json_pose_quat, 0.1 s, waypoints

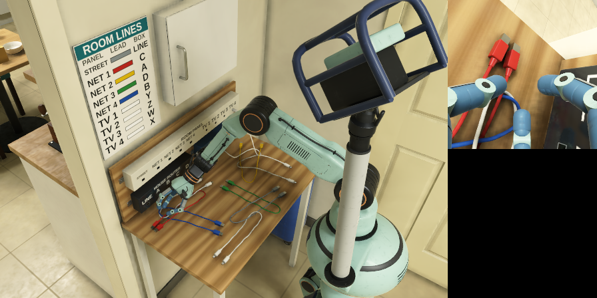R 603 261 58, 29 70 -65, 94 -7 34, 34, tips 0 -25 146, 21 12 146, -22 12 146. Base. Camera -186 913 1200, 46 -61 -64, -80 -60 -1
{"arm": {"position": [0.603, 0.261, 0.058], "rotation": [0.146, -0.617, -0.665, -0.395], "gripper": 0.034, "thumb": [0.000, -0.025, 0.146], "index": [0.021, 0.012, 0.146], "middle": [-0.022, 0.012, 0.146]}, "base": [0.000, 0.000, 0.000]}

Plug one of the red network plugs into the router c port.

{"arm": {"position": [0.609, 0.281, 0.054], "rotation": [0.169, -0.575, -0.701, -0.386], "gripper": 0.035, "index": [0.022, 0.013, 0.146], "middle": [-0.023, 0.013, 0.146]}}
